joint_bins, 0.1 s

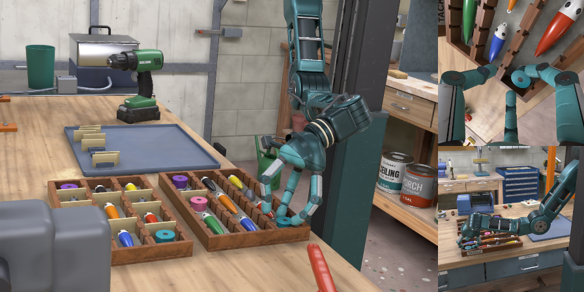R joints -90 27 74 -60 -79 -94, 220 519 48, 34 27 -90, -92 -11 -38, 49, tips 0 -33 153, 28 16 152, -28 16 152. Torso joints 770. Base. Camera 538 1486 490, -18 -94 -30, -98 16 8

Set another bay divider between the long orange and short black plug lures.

128 128 128 128 128 128 84 128 128 128 128 128 128 128 128 128 128 128 128 128
